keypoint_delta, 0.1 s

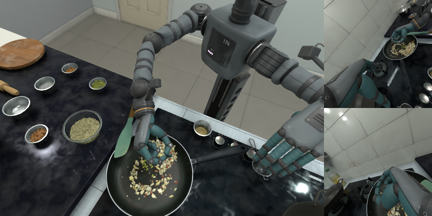R 28 482 183, 71 42 -57, -59 -8 -80, 0, tips 18 36 106, 19 53 108, 6 44 67, -10 42 60, -21 41 54. L 272 382 179, 0 100 0, 82 0 57, 96, tips 15 12 123, 21 -106 124, 4 -106 125, -13 -107 122, -28 -104 102. Camera 628, 2 80 59, 100 -3 0

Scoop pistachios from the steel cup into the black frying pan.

R497494503503500502497500495t499502499i501495496m500500500r500500500l500500500 L500500500500500500500500500
